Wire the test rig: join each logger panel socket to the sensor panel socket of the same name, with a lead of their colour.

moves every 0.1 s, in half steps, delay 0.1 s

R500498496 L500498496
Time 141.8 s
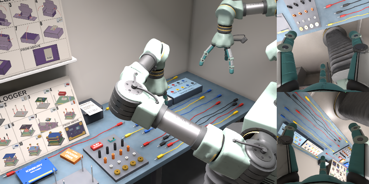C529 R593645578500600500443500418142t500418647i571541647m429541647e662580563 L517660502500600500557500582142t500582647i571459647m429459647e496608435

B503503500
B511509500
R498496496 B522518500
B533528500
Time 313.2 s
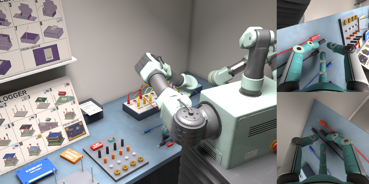C529 R628716618551575543443566451025t500479646i518510647m482511646e657634588 L533716541462575446457434439026t500521646i519489647m482490646e512631537

R525524516e522534495 L476534471e470528491
R508516503 L487524494e489528498
R503512499 L490514505
R501510498 L488508511
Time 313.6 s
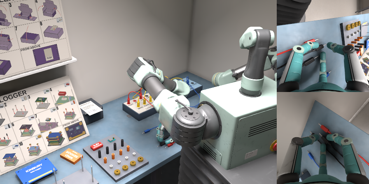C529 R633720621551575542443566452025t500479646i518510647m482511646e664641587 L529721537466575443462434436026t500521646i519489647m482490646e504635535

R501510498 L489508510
R499510497 L491510506
R498512496 L493512503
R494514499 L499514502
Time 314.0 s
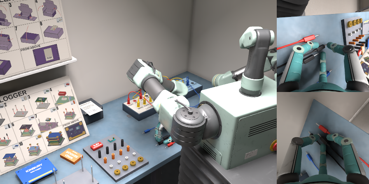C529 R633723622551575543443566452025t500479646i518510647m483510646e663643587 L527723539466575443462434436026t500521646i519490646m482490646e504637535

R491514499t500504500i496498500m503498500 L503512499t500496500i496501500m503501500
Rm503499501 L503510499m503500501
Rt500504500i495501500m503501501 L501508498t500496500m504499501
Rt500504500i495502501m503501502 Lt500496500i497498501m503498501
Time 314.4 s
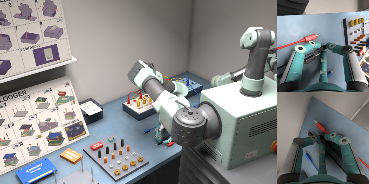C529 R632724622551575543443566452016t500482646i515504646m486505645e662644587 L528724539466575443462434436018t500518646i516495645m484495645e505638535

Rt500504500i495502501m503501501 Lt500496500i497498501m504498501
R502504497t500504500i500505501m499504501 Lt500496500i497497501
Rt500504500 Lt500496500i501495501m499495501
Rt500505500 Lt500499500i500495501m500496501
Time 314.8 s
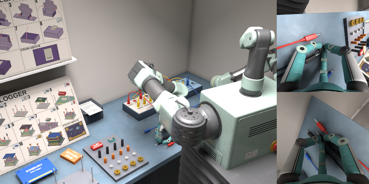C529 R632724622551575543443566452011t500487646i513503646m488504645e662644587 L528725539466575443462434436012t500514647i514497645m487497645e505639535

Rt500502499i494502499m504501500 Lt500496498i494499498m506499498
Rt500504497i491499497m507499498 Lt500492495i488503495m513503495
R500502496t500504497 L500500496t500488493i484505492m517505491
R500488496t500505497i491499497m508499497 L499488497t500489494m516505492
R499468494t500505498i490499497m508498497 L501468498t500490495
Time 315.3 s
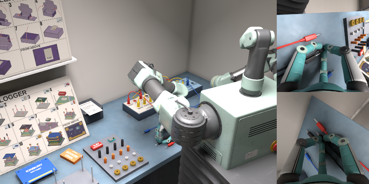C529 R632725622551575543443566452009t500488646i512503645m489503645e662644587 L528725539466575443462434436008t500511645i512497644m488497645e505639535

R497434493t500505498i489498496m510497496 L503434502t500494497m516505491
R494408491t500504498i488497494m511496495 L503410502t500498499i485504492m517506490
R495422490t500504498i487496494m512496494 L504424500
Rt500505497i486495493m513495493 L502458497
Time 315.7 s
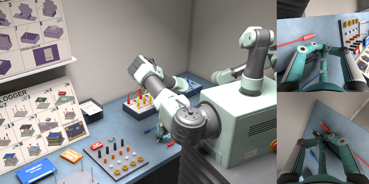C529 R632716622551575543443566451006t500492644i512503646m488504646e663638587 L528716540466575443462434436004t500506643i511497644m488497645e505631535

Rt500505497i485495492m514495492 Li485503492m517505490
Rt500505497i484495491m515494491 Lt500498499
Rt500506497i483494490m516494490
Rm516494491 Li484503492m518505490
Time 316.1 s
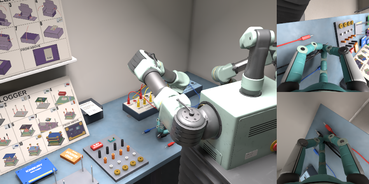C529 R631711621551575543443566451004t500494643i511503646m489503645e663635587 L528711540466575443462434436004t500507643i511497644m488497645e505627534

Lt500498500
R499494494
R498492496 Li484502492
hold
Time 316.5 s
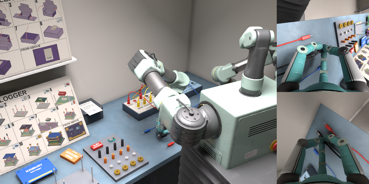C529 R631711621551575543443566452004t500494643i511503646m489503645e663635587 L529711540466575443462434436004t500507643i511497644m489497645e505627534

L499498497t500499499m519504489
hold
Li483503492
Rm517495491 Lt500499500
